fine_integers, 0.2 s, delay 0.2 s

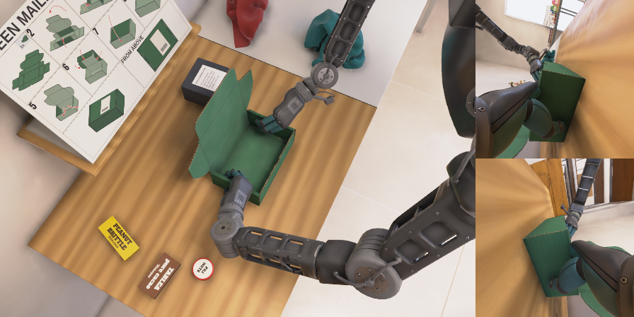R 423 -73 33, 71 4 -71, 18 95 24, 6, tips 15 39 124, 21 59 123, 4 60 124, -12 62 122. L 491 137 32, 51 -47 -72, 48 85 -22, 8, tips 21 -33 124, 20 -56 123, 4 -57 123, -12 -56 121. Base. Camera 346 551 1138, 11 -41 -91, -98 -18 -4
42336,-7252,3311,3347,23390,1915,617,1505,3854,12416,2064,5897,12349,436,6046,12410,-1247,6152,12170,49126,13746,3239,5111,23756,-4983,814,2061,-3321,12400,2033,-5570,12265,443,-5702,12323,-1220,-5591,12144,0,0,0

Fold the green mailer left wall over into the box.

42382,-7336,3232,3347,23329,1889,1273,1497,3383,12430,2067,6352,12396,435,6454,12418,-1257,6575,12171,48964,13769,3174,5087,23686,-5058,1468,2056,-2853,12444,2034,-6022,12302,443,-6102,12323,-1221,-6056,12145,-13,10,-3
